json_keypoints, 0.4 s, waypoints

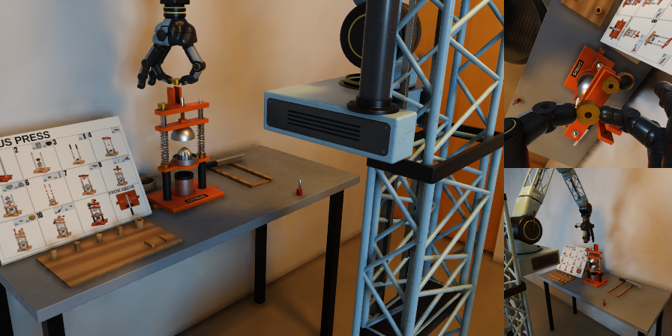R 628 108 370, 1 1 -100, 89 45 1, 25, tips 0 -25 157, 30 94 176, 0 23 160, -30 95 177. Base. Camera -520 963 629, 66 -67 -34, -71 -71 1
{"arm": {"points": [627.1, 107.4, 490.0, 608.0, 98.1, 369.8, 647.9, 118.2, 370.2], "thumb": [0.0, -25.2, 157.4], "index": [30.3, 94.3, 176.1], "middle": [0.0, 22.7, 159.5], "ring": [-30.3, 94.8, 176.6]}, "base": [0.0, 0.0, 0.000]}

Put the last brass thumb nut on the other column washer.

{"arm": {"points": [652.1, 13.2, 481.7, 639.1, 8.2, 361.5, 666.6, 19.6, 361.8], "thumb": [0.0, -21.8, 156.2], "index": [30.3, 94.1, 176.2], "middle": [0.0, 17.6, 157.4], "ring": [-30.3, 94.7, 176.7]}}
